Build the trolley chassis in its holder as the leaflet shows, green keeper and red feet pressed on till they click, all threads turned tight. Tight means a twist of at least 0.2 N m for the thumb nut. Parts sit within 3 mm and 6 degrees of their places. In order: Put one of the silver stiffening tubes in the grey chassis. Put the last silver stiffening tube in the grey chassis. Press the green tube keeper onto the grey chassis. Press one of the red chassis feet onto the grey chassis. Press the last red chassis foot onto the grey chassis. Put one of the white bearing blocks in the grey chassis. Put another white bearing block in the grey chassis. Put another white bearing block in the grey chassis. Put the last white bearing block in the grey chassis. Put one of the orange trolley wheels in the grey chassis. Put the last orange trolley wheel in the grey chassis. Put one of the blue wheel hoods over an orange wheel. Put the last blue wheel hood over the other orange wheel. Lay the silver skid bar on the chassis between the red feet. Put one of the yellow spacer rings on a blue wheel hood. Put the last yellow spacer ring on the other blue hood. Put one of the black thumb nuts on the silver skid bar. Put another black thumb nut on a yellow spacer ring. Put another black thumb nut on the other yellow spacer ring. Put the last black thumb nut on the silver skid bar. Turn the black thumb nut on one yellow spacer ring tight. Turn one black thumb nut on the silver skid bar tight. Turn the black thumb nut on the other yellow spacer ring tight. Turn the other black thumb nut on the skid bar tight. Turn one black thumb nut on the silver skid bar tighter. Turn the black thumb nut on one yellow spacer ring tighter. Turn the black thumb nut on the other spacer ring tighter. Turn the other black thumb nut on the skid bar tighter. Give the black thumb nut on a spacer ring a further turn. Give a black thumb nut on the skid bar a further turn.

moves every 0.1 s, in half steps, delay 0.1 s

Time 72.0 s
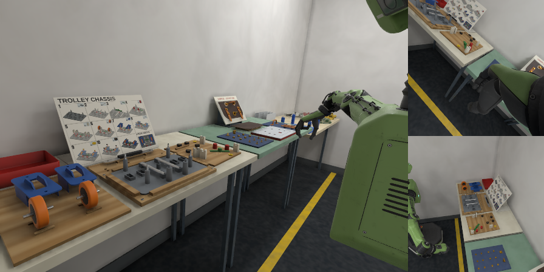C515 R641568522497600498410498544035t515521625i523572625m507572625r490540566e646520447

R496498501 B500500472
B500500483
R494500500 B502500494
B512500499
R496500501 B527500501
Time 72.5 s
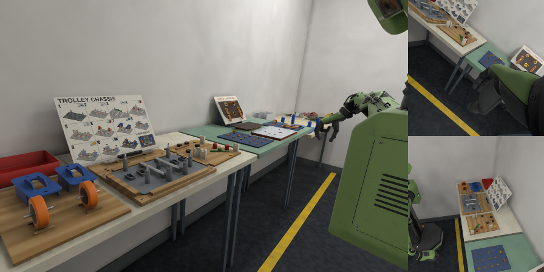C515 R654568519496600498414498551035t515521625i523572625m507572625r490540566e651519445

B537500500
B536500500
B525500500
B511500501
B501500508
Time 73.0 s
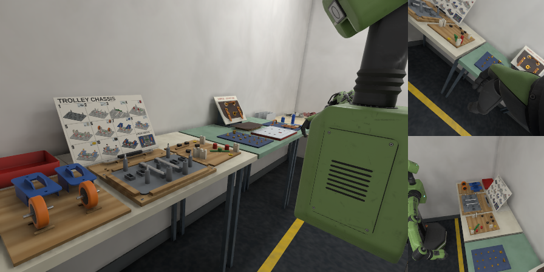C515 R642568531497600498414499551035t515521625i523572625m507572625r490540566e640519456

B499500520
R496500501 B499500534
R491502505 B500500545
B500500555
R498496498 B500500563
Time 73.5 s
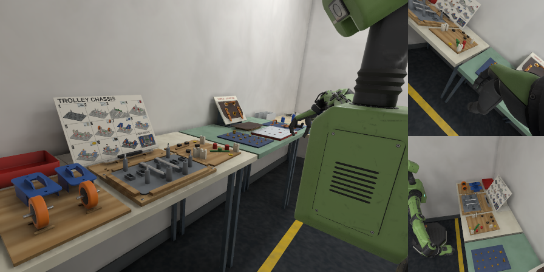C515 R621568536497600498409498541035t515521625i523572625m507572625r490540566e624519463

B500500569
B500500573
R498500500 B500500575
B500500575
B500500573
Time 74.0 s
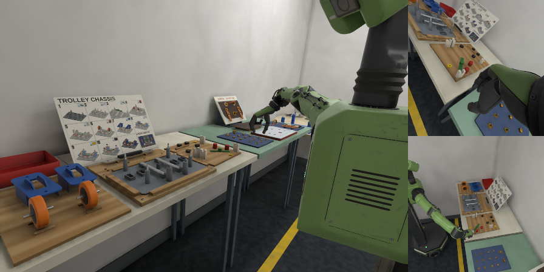C515 R560568539498600497401498512035t515521625i523572625m507572625r490540566e589519470

R500500498 B500500568
B500500562
B500500553
B500500543
R504498501 B500500531
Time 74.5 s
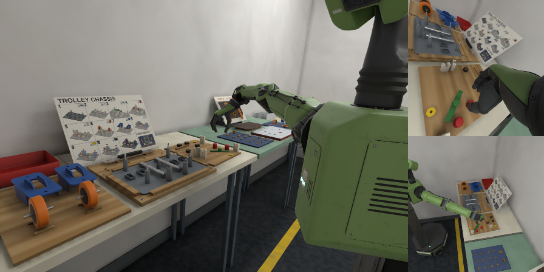C515 R519568530499600497400498491035t515521625i523572625m507572625r490540566e560519468

B500500519
R504500500
R504500500
hold
hold
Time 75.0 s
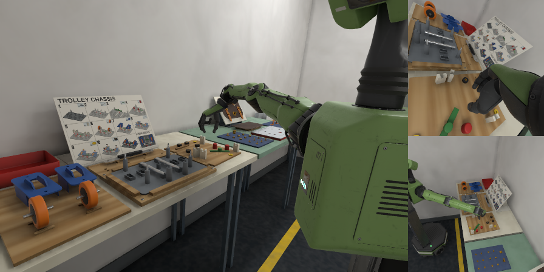C515 R511568527499600497401498486035t515521625i523572625m507572625r490540566e556519467

hold
R498520493499496497500
R497540486499492497500
R498544489499494497500
R500536496
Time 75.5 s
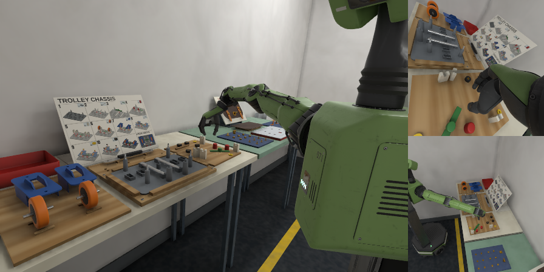C515 R511575525501600496402500482035t515521625i523572625m507572625r490540566e557520467

R500520500502500501500
R500506500
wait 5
R498498499
hold
hold
hold
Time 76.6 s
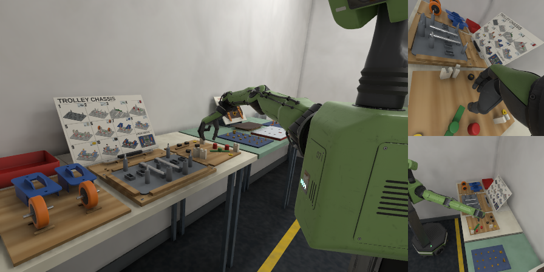C515 R511577525500600497402500482035t515521625i523572625m507572625r490540566e557521468

R500478500
R499458497498498499500
R487454489497494501500
R478464480499490504500
R474480479499488502500
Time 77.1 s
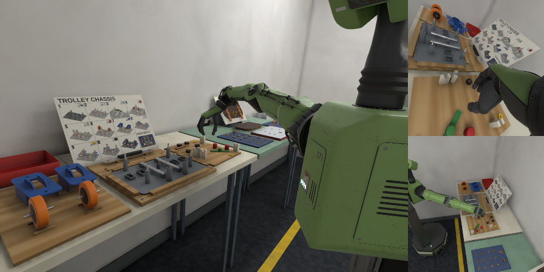C515 R508569523499600495402498478035t515521625i523572625m507572625r490540566e555518467

R478494480499490502500
R487498489
hold
hold
hold
B500500495
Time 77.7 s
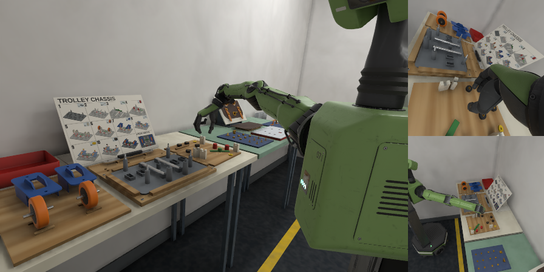C515 R505568521499600495403497474035t515521625i523572625m507572625r490540566e554517467

B500500481
R502500501 B500500464
B500500453
R504500501 B500500455
B500500468
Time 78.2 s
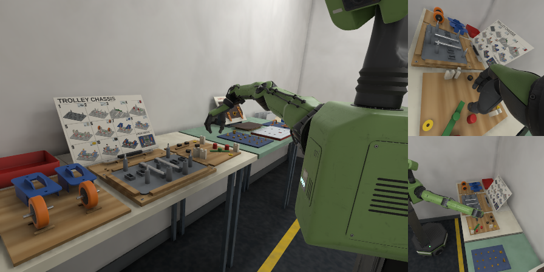C515 R526568528498600495401497485035t515522625i523572625m507572625r490540566e570517469

B500500486
R493500496
hold
hold
hold
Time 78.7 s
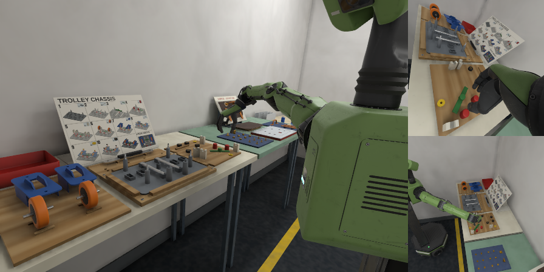C515 R533568530498600495401497489035t515522625i523572625m507572625r490540566e573517469

R482502490500494498500
R464506480500488498500
R465524482500490498500
R480540489502496498500
R493540496
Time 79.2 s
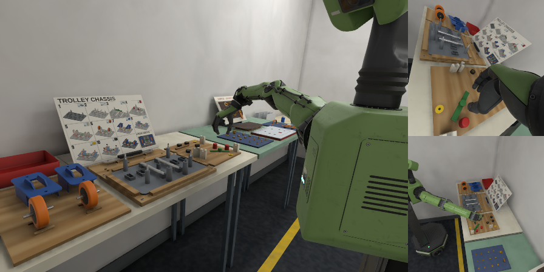C515 R527572527500600496401499483035t515522625i523572625m507572625r490540566e571516469

R498530498500502500500
R502516498500502500500
R502506500
hold
hold
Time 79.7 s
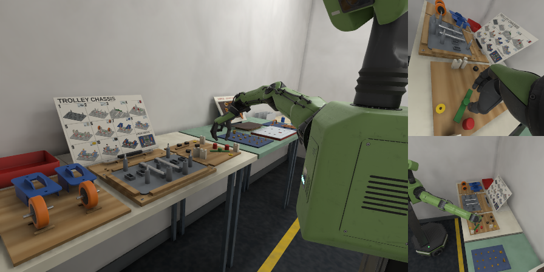C515 R527577527500600497401499484035t515522625i523572625m507572625r490540566e572517469

hold
R498520500502502498500
R498542500504504499500
R498548500504506501500
R498544500504506501500
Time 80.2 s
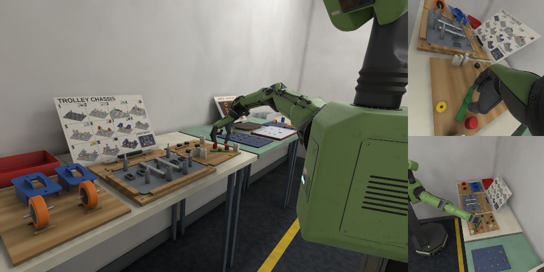C515 R527585527500600498401500486035t515522625i523572625m507572625r490540566e574518469

R498534498
R498524498502502500500
R500512500502502500500
hold
hold
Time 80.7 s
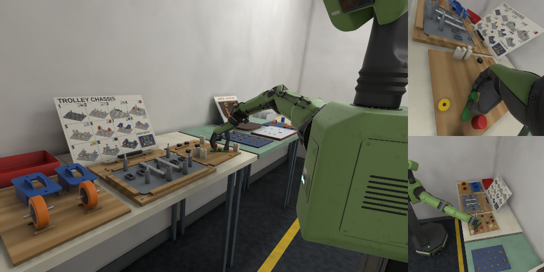C515 R526590527500600500401500488035t515522625i523572625m507572625r490540566e575520470

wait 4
R502500500
hold
R502500500
hold
hold
Rt500506500i500497500m500496500
Ri500496500m500495500
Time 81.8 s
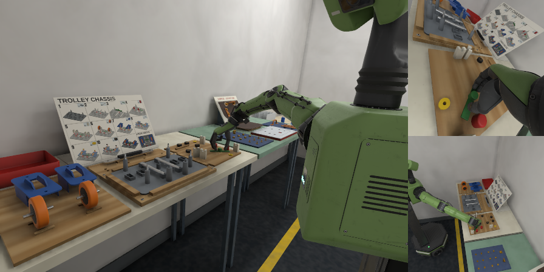C515 R527590527500600500401500489033t515523625i523571625m507571625r490540566e575520470

Rt500506500i500496500m500495500
Rt500505500i500496500m500495500
Rt500505500i500496500m500495500
Rt500505500i500496500m500495500
Rt500505500i500496500m500495500
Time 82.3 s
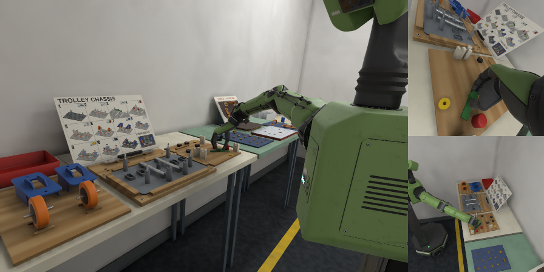C515 R527590527500600500401500489017t515531625i523564625m507562626r490540566e575520470

Rt500500499i500496500m499500500
Rt500505498i500499499m500498498
Rt501514495i499496498m500494497r500500498
Rt501517495i499495498m500493497r500500497
Rt501514496r500500497
R500496500r500500497
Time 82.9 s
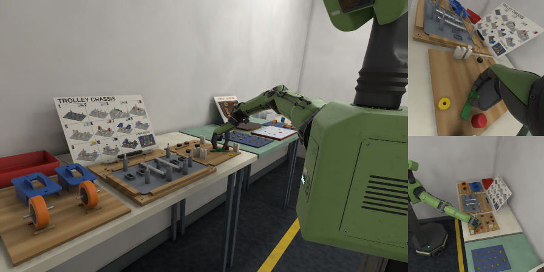C515 R527590527500600500401500488014t516533624i523564625m506562625r490540563e575520470

R500478500498498500500i499493498r500500497
R500454500496494501500r500500497
R498432500496492501500
R495420497496492501500r500501497
R483418484494488501500
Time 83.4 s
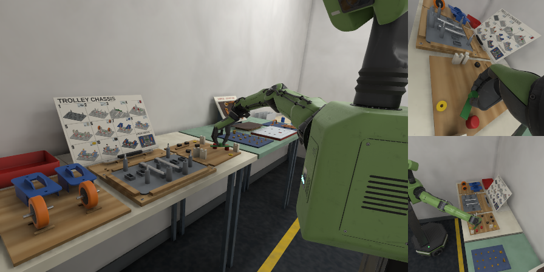C515 R527579527499600498401499484014t516533624i523564625m506562625r490540559e572517469

R470422471494484501500t501515495i499492498m500492497r500501498
R451444454493480503500t501517495r500501499
R440468439493478505500t501518494i499491498m499491497r500501499
R437482433493476505500
R436488428495476503500i498490497r499501499
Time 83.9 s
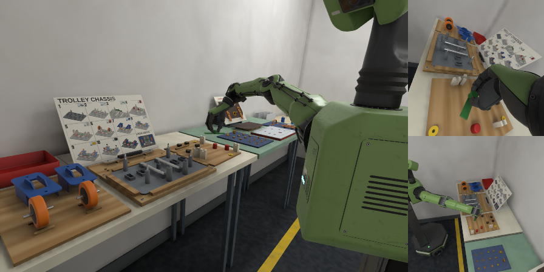C515 R514564516498600491406495467013t516534624i524564625m506562625r490542556e567508467

R437494426497476503500m500491496
R439498423499476504500
R442502421502478502500
R446506420503480503500
R452508424503482503500
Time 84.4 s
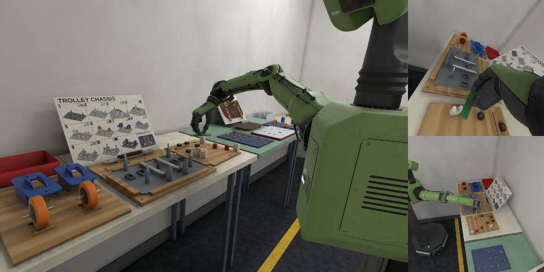C515 R497563495498600490415493447013t516534624i523564625m506561625r489543556e563499463

R460510432505484503500
R469508446505488503500
R480506461503492503500
R491504477502496500500
hold
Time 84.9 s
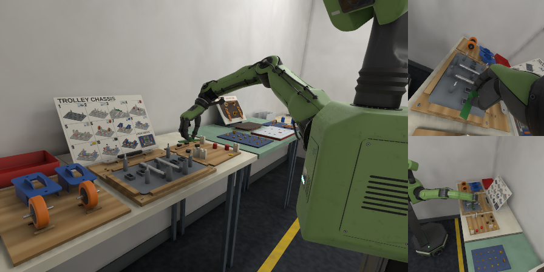C515 R488566480498600495423495437013t516534624i523564625m506561625r489543556e560494461

R500500500
hold
hold
B500500510
B500500527
R497500497 B500500545
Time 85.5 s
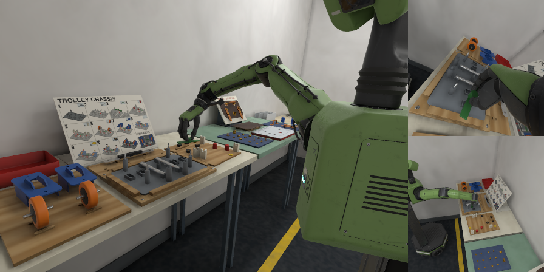C515 R486566479497600495424495436013t516534624i523564625m506561625r489543556e556494460

R495500495 B500500555
B500500558
B500500552
B500500539
B500500521
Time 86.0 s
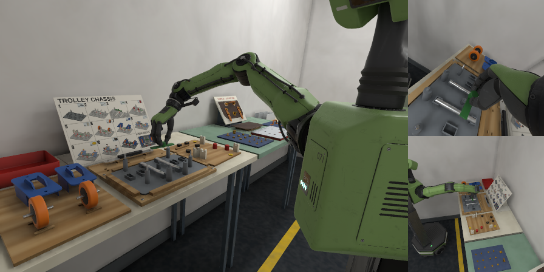C515 R460566456499600494438495422013t516534624i523564625m506561625r489543556e533494453

hold
R503500504
hold
hold
hold
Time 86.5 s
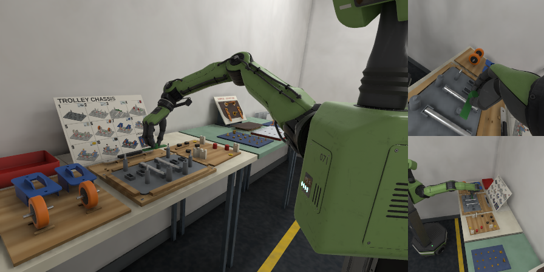C515 R457566454499600494439495421013t516534624i523564625m506561625r489543556e532494452

R510510512500494500500t500517494
R520522523501488498500
R515538519503494499500
R504548506
R501544498504504500500e497514505
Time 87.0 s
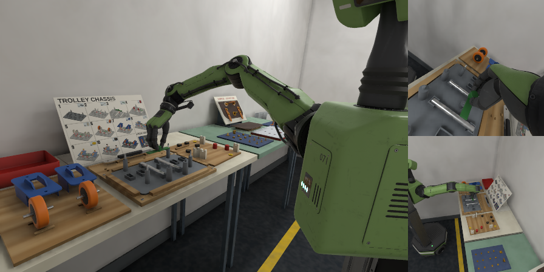C515 R460572458500600495443496418013t515534624i523564625m506561625r489543556e531499454

R499532497504504500500
R501516498
hold
hold
hold
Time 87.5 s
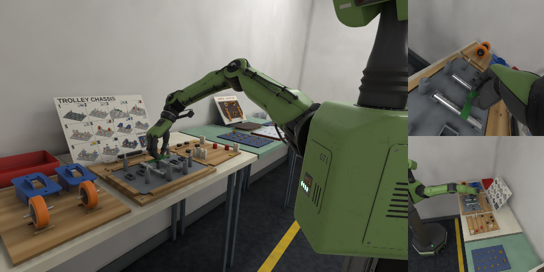C515 R460578457499600497442498419013t515534624i523564625m506561625r489543556e531500454

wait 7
R499500497
Rt500517494i499489496
hold
R500500500
hold
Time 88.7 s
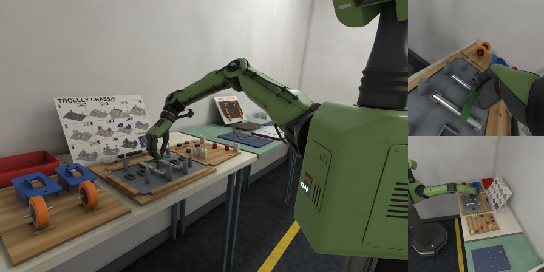C515 R460578457499600497442498419013t515533624i524562625m506561625r489543556e531499454

hold
hold
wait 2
R500504500497504501500
R502506501497506501500
R502506501
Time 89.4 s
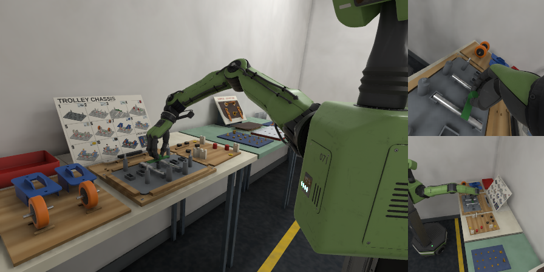C515 R461579457499600496440496420013t514533624i524562625m506561625r489543556e532500455

R500506500
R499508497
R501508498502500501500
R500504500
hold
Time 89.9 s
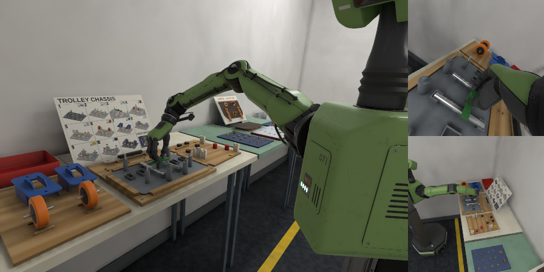C515 R461581457498600497439497421013t514533624i524562625m506561625r489543556e532500455

Rt502518494m500492497
hold
hold
R500504500500502500500
R500508500
